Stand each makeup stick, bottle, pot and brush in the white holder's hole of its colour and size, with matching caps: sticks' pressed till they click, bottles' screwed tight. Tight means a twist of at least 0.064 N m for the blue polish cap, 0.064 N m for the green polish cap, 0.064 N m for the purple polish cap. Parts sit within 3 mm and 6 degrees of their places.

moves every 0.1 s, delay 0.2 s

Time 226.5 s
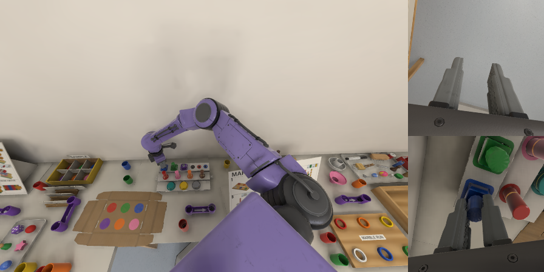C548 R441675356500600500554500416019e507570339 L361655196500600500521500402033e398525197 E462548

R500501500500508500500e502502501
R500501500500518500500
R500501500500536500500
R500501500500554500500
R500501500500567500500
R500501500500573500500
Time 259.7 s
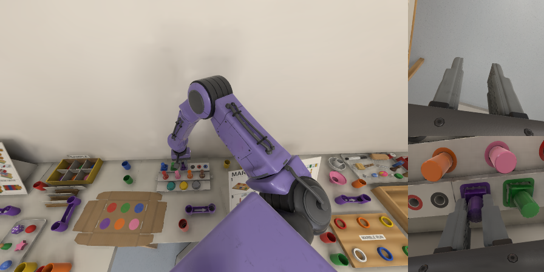C548 R471675357500600499400500509019e503548330 L361655196500600500521500402033e398525197 E462548

R500500501501577500500
R500500502501577500500
R500500502501578499500e482502482
R500500502501578499500
R500500502501574499500
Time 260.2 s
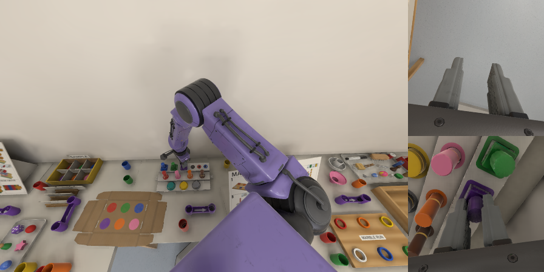C548 R471676357500600499445501584019e497548324 L361655196500600500521500402033e398525197 E462548

R500500502501555500500
hold
R499500502501515501500
hold
R500500502501502500500
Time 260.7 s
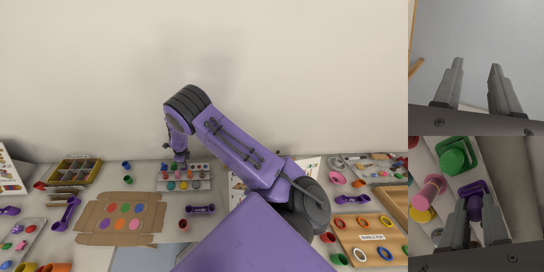C548 R471676357500600499518501598019e492549319 L361656196500600500521500402033e397525197 E462548

hold
hold
hold
R500500502500500500511
hold
hold
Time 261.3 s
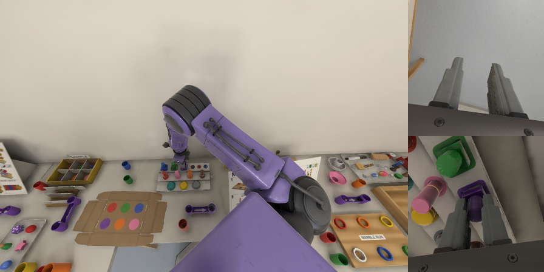C548 R471676357500600500522500598019e492549318 L361656196500600500521500402033e397525197 E462548

hold
R500498499
R500489499
R503481500e507483497
R514478501500498499500e514478501
